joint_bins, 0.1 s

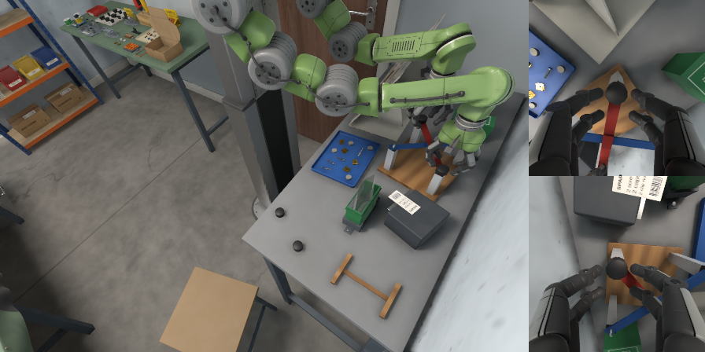R joints -26 29 21 50 137 123 -15, 566 42 138, 0 0 -100, -100 2 0, 38, tips 18 -27 147, 18 27 146, -18 27 146, -18 -27 146. L joints -3 -19 51 77 126 141 -5, 448 182 137, 0 0 -100, 69 72 0, 38, tips 18 27 147, 18 -27 146, -18 -26 147, -18 26 146. Torso joints 820. Base. Camera 601 -597 817, -51 36 -78, 74 65 -18

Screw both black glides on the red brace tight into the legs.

128 121 136 128 127 129 84 76 128 128 128 128 128 128 128 128 128 128 128 128 129 132 121 133 123 132 166 77 128 128 128 128 128 128 128 128 128 128 128 128 128 128 128 128
